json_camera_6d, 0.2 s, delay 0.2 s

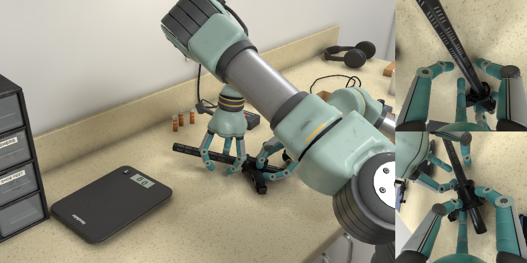R 150 77 1025, -77 57 28, 62 59 52, 29, tips 0 0 145, 38 15 149, -20 17 149. L 59 79 1052, -10 90 43, 24 -40 88, 43, tips 0 40 147, 21 -12 147, -21 -12 147. Camera 1514, 0 -87 -49
{"right": {"position": [0.150, 0.077, 1.025], "rotation": [-0.131, -0.578, 0.805, 0.619, 0.587, 0.522], "gripper": 0.029, "thumb": [0.000, 0.000, 0.145], "index": [0.038, 0.015, 0.149], "middle": [-0.020, 0.017, 0.149]}, "left": {"position": [0.059, 0.079, 1.052], "rotation": [-0.965, -0.195, 0.177, 0.243, -0.397, 0.885], "gripper": 0.043, "thumb": [0.000, 0.040, 0.147], "index": [0.021, -0.012, 0.147], "middle": [-0.021, -0.012, 0.147]}}

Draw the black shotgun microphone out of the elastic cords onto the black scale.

{"right": {"position": [0.151, 0.079, 1.026], "rotation": [-0.129, -0.576, 0.807, 0.621, 0.588, 0.519], "gripper": 0.014, "thumb": [0.000, 0.011, 0.137], "index": [0.016, 0.009, 0.144], "middle": [-0.014, 0.013, 0.147]}, "left": {"position": [0.045, 0.046, 1.044], "rotation": [-0.930, -0.299, 0.214, 0.316, -0.350, 0.882], "gripper": 0.061, "thumb": [0.000, 0.038, 0.147], "index": [0.033, -0.019, 0.147], "middle": [-0.033, -0.019, 0.146]}}
